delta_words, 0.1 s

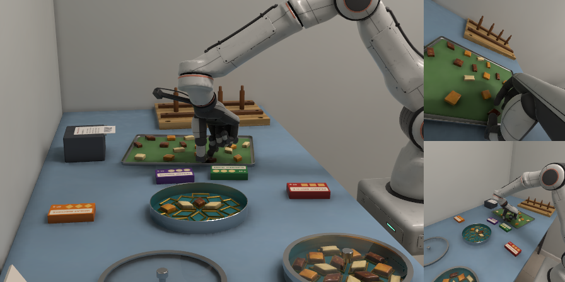R -9 517 1489, -1 100 -1, 39 1 92, 11, tips 24 43 154, 25 89 156, 9 62 104, -14 57 92, -30 56 83. Base. Camera 526, 0 30 96, 100 0 0

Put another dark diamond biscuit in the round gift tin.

R down 3 tipaway 0 close 6t500504500i500495500m500500502r500500502l501500502 B500500500
